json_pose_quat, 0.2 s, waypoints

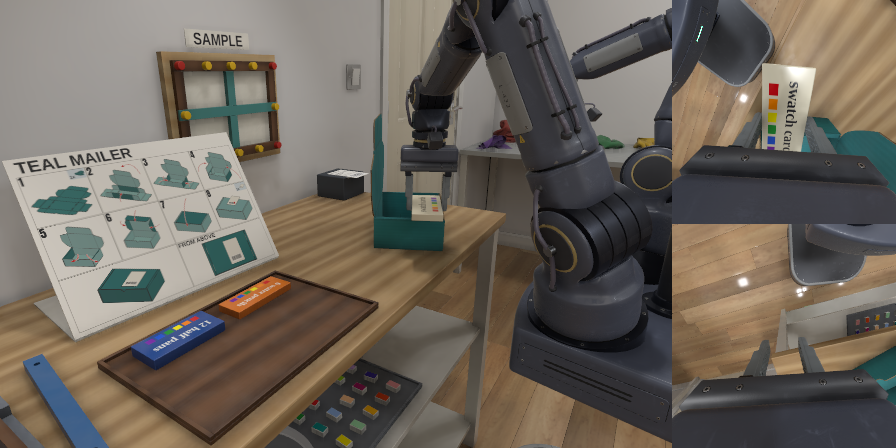R 302 -298 142, 0 0 -100, 0 100 0, 40. L 400 74 121, 0 1 -100, 82 58 0, 60. Base. Camera -101 828 380, 68 -66 -32, -70 -71 -2
{"right": {"position": [0.302, -0.298, 0.142], "rotation": [0.002, 0.002, 1.000, -0.002], "gripper": 0.040}, "left": {"position": [0.400, 0.074, 0.121], "rotation": [0.003, -0.459, -0.888, -0.002], "gripper": 0.060}, "base": [0.000, 0.000, 0.000]}

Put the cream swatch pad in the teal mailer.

{"left": {"position": [0.451, 0.023, 0.119], "rotation": [0.001, -0.459, -0.888, 0.001], "gripper": 0.057}}
